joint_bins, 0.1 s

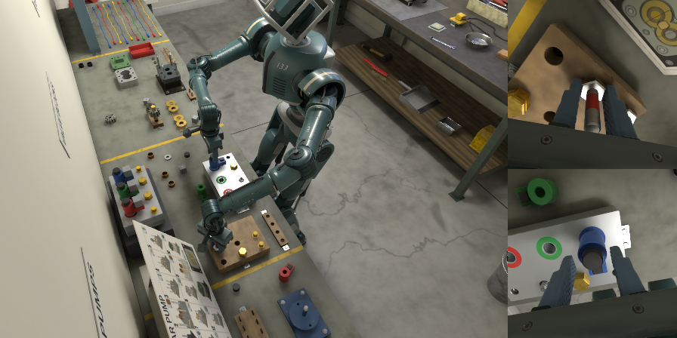R joints 81 -3 -84 77 -101 95 -101, 429 97 130, 0 0 -100, 0 -100 0, 42. L joints 87 48 -109 56 101 -72 36, 556 430 50, -1 0 -100, 49 -87 0, 26. Torso joints 443. Base. Camera 729 1041 1160, -30 -59 -75, -90 44 1

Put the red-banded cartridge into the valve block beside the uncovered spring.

131 128 130 129 130 131 129 97 132 130 129 132 127 124 130 1 128 128 128 128
